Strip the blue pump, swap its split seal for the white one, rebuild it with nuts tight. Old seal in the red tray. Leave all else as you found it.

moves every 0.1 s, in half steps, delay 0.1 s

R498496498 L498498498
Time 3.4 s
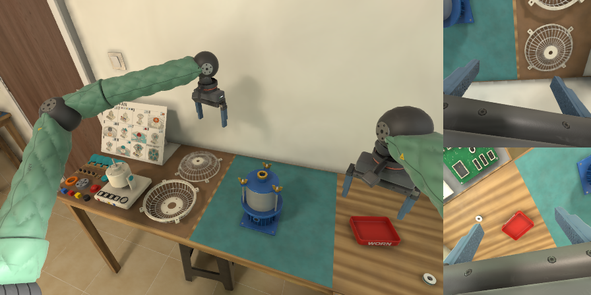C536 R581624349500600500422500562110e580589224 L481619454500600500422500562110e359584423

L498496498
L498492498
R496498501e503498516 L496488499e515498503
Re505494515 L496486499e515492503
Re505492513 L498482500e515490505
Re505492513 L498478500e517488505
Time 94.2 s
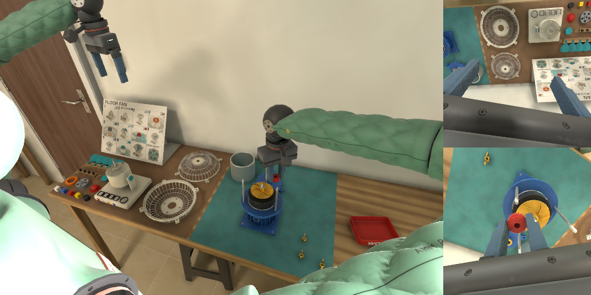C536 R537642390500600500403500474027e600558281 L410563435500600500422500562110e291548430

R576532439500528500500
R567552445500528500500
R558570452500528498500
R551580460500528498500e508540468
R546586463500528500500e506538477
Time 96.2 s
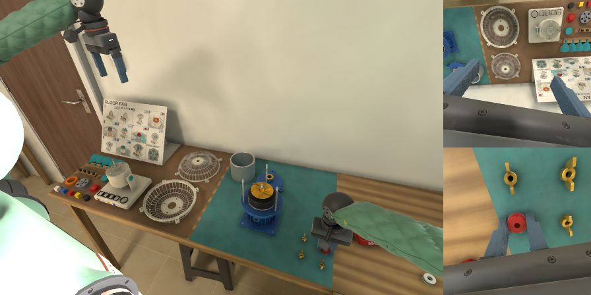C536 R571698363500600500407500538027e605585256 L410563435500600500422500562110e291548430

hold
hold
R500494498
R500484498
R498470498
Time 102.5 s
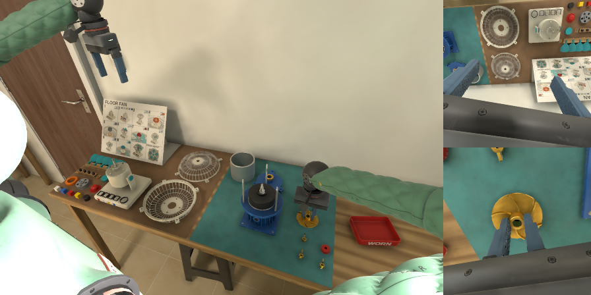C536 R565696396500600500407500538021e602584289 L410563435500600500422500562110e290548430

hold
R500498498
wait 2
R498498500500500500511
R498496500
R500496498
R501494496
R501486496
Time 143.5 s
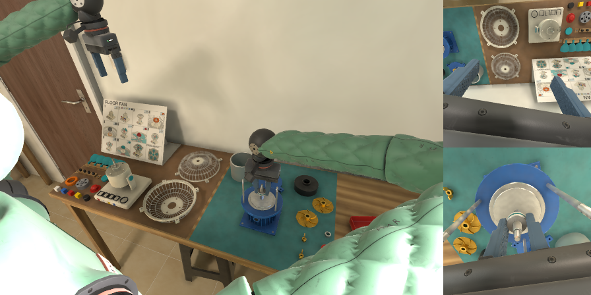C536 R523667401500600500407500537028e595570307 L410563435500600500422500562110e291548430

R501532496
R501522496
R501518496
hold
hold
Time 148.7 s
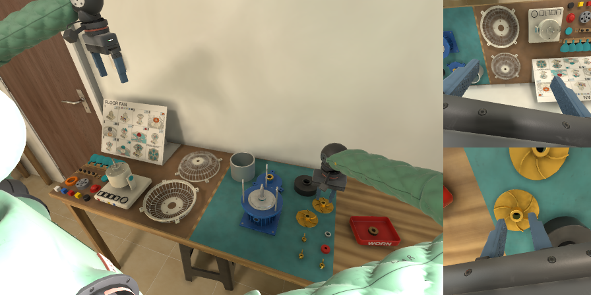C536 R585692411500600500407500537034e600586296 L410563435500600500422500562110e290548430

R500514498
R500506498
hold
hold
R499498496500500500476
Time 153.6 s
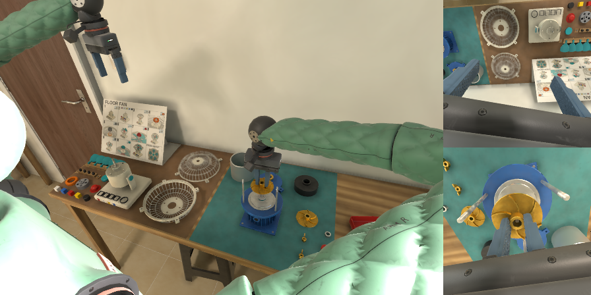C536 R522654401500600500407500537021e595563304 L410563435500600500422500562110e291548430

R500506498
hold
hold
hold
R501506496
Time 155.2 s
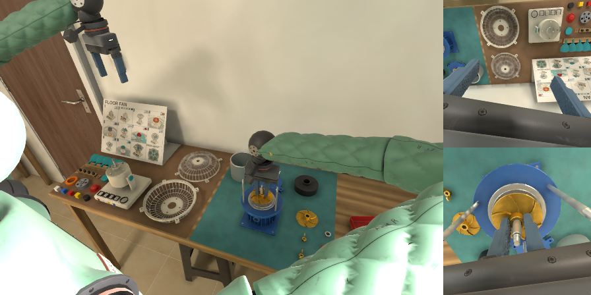C536 R522666401500600500407500537021e595569307 L410563435500600500422500562110e291548430

hold
hold
R499494496
R499486496
R500474498
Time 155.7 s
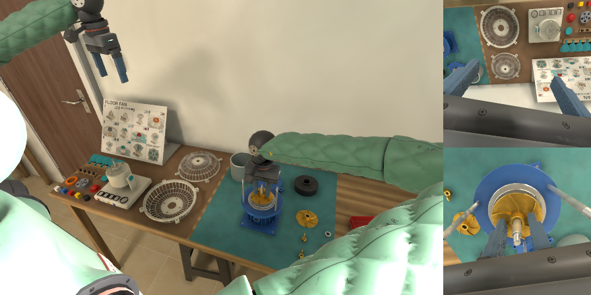C536 R522665401500600500407500537032e595568306 L410563435500600500422500562110e291548430

R502452498e498480498
R501432496e497466493
R505418495e497462486
R515418491
R535434481
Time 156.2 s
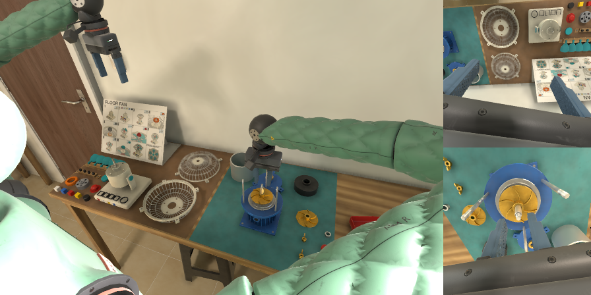C536 R524647401500600500407500537032e595559301 L410563435500600500422500562110e291548430

R558458471
R579480465e519506437
R592494460e519510429
R594510458e521522427
R588524459e517530438
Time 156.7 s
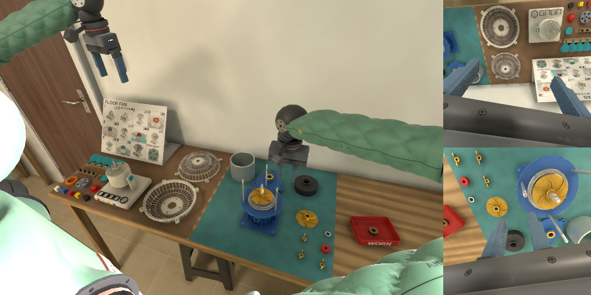C536 R545643391500600500407500537032e601560281 L410563435500600500422500562110e291548430

R584540462e514532446
R577554465e512538457
R569566468e510536466
R565574469
R561576470
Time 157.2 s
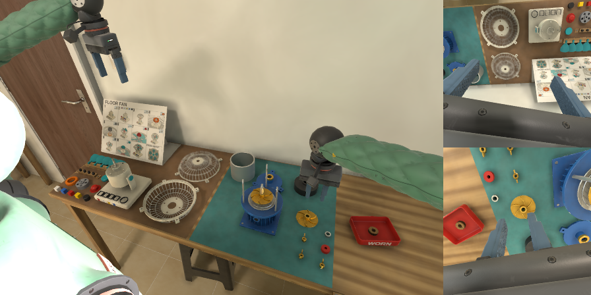C536 R566660382500600500407500537032e604570266 L410563435500600500422500562110e291548430

R556574473
R548580477e505536493
R533578483e503528506
R519568490
R507552495
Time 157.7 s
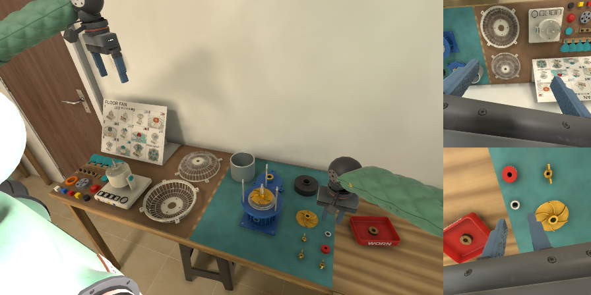C536 R578681377500600500407500537032e605579263 L410563435500600500422500562110e291548430

R502534498
R500520498
R498506498
hold
hold
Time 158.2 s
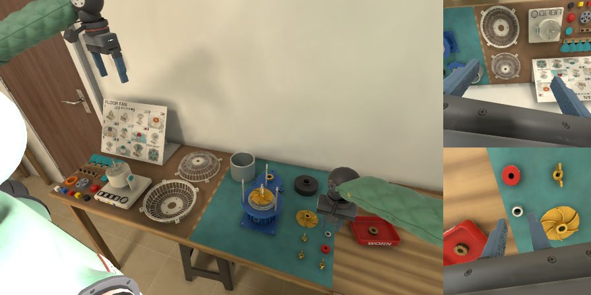C536 R578687377500600500407500537032e605581264 L410563435500600500422500562110e291548430

hold
R500506500
R500516500
R500530498
R500540498
R500538498e500512522
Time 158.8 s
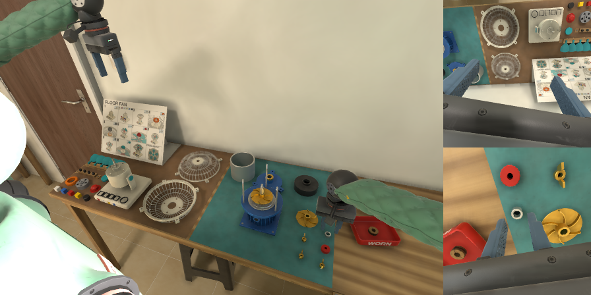C536 R578692377500600500407500537032e605584266 L410563435500600500422500562110e291548430

R500526498
R500514498
hold
R500498498
R500498498500500500477
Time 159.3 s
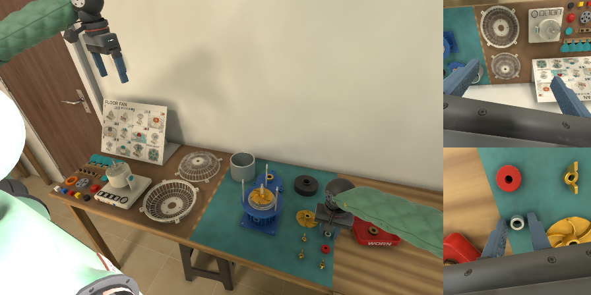C536 R578698377500600500407500537032e605585267 L410563435500600500422500562110e290548430

hold
hold
hold
hold
hold
R500486498
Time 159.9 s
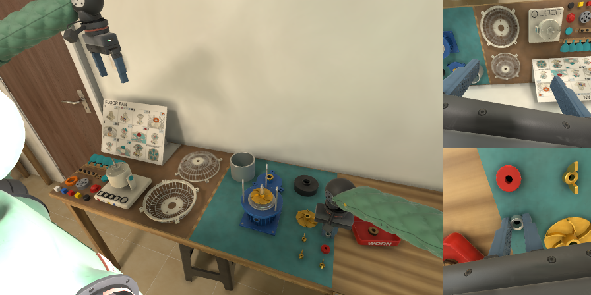C536 R578698377500600500407500537019e605585267 L410563435500600500422500562110e290548430

R500472498
R496450499
R490430502
R477414508e498468502
R464404515e497462515
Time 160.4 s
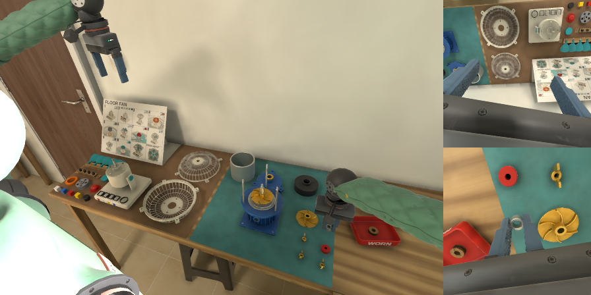C536 R576683378500600500407500537019e605580265 L410563435500600500422500562110e290548430

R452404517e496460521
R449404520
R447408520
R447410520
R443412521e491462540
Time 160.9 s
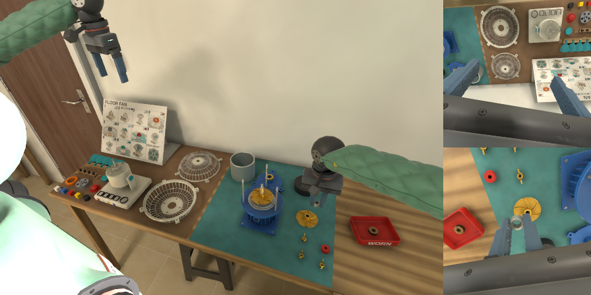C536 R562658384500600500407500537019e603569269 L410563435500600500422500562110e291548430

R439416524e489458547
R428434528e487464560
R415448535e484468574
R410468540e482478585
R407488538e479490592
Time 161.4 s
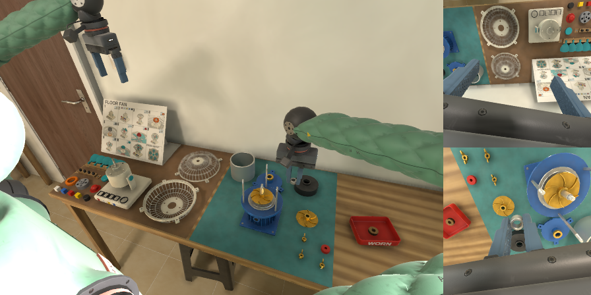C536 R541642393500600500407501537019e599559285 L410563435500600500422500562110e291548430

R411504535e478494588
R422514531e479500581
R448528518e485512560
R471538510
R488534502
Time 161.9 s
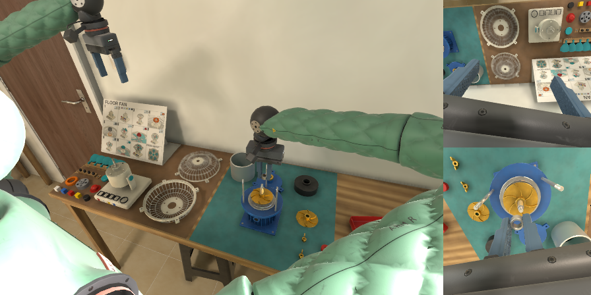C536 R523648401500600499407501537019e595559302 L410563435500600500422500562110e291548430

R496522499
hold
R501500496
hold
hold
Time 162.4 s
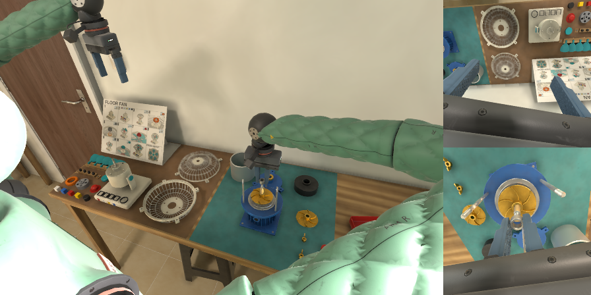C536 R522651401500600500407500537019e595561303 L410563435500600500422500562110e291548430

R500498498
R502502498
R501506496
R501510496
R499510496
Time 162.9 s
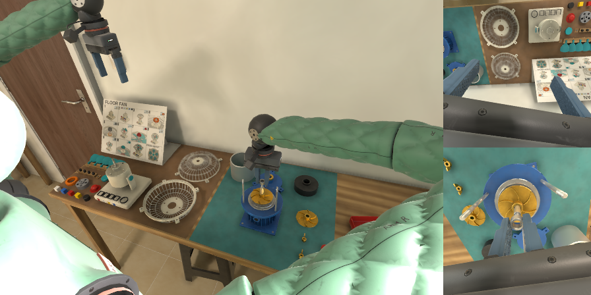C536 R523653401500600500407500537019e595562304 L410563435500600500422500562110e291548430

R499508496
R500508498
R502508498
R502508498
R502508498
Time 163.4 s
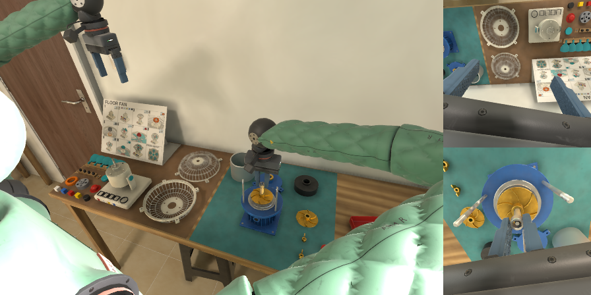C536 R523656401500600500407500537019e595564304 L410563435500600500422500562110e291548430

R500508498
R499508496
R501510496
R502510498
R502508498
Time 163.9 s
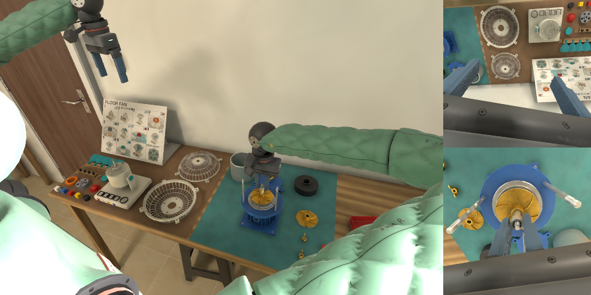C536 R523659401500600500407500537019e595566305 L410563435500600500422500562110e291548430

R499508496e496506513
R499510496e498504511
R502510498
R502510498
R502508498
